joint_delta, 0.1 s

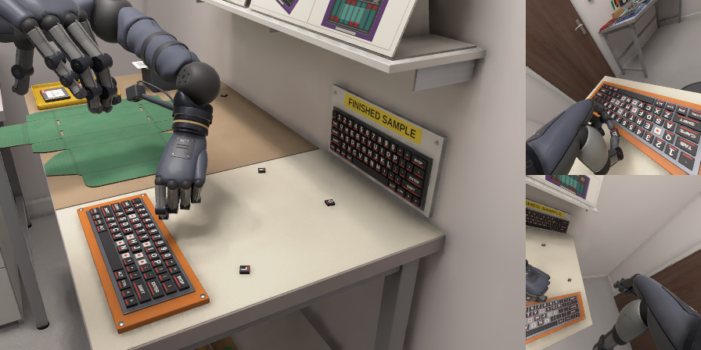R joints 110 13 -81 96 -106 96 -99, 517 35 313, 0 0 -100, 100 0 0, 96, tips 15 -12 123, 21 106 124, 4 106 125, -13 107 122, -28 104 102. L joints 81 55 -93 89 119 -58 -51, 518 220 41, -14 -3 -99, -25 97 1, 4, tips 18 -33 107, 19 -59 109, 6 -44 64, -10 -42 57, -22 -41 52. Torso joints 680. Base. Camera 891 -382 485, -29 83 -47, 95 32 0

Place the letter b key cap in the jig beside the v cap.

R500501500500500500500500 L500420503455539367317497t500497498i501506497m500500500r500500501l500500500 B500500500
